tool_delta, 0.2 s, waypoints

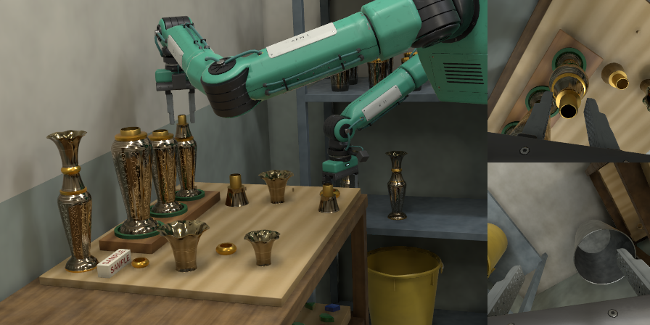R 240 648 2119, 0 100 0, -67 0 -74, 110. L -170 334 1845, -1 100 0, 100 1 6, 38. Base. Camera 1394, -1 24 97, 100 6 0

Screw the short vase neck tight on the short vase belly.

R500500500 L500500500500500500462 B500500500
